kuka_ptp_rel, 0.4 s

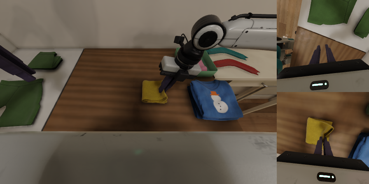R joints 101 45 -100 120 99 -74 74, 380 -115 52, 0 19 -98, 0 -98 -19, 7. L joints 124 79 -99 115 105 -107 -23, 360 386 178, 4 0 -100, 87 49 4, 22. Torso joints 268. Base. Head 0 58. Camera 139 0 422, 53 0 -85, 0 -100 0

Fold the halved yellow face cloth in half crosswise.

R: PTP_REL {A1 -0.13, A2 0.88, A3 1.28, A4 0.27, A5 1.24, A6 1.03, A7 -0.64}
R: GRIP(5.3)
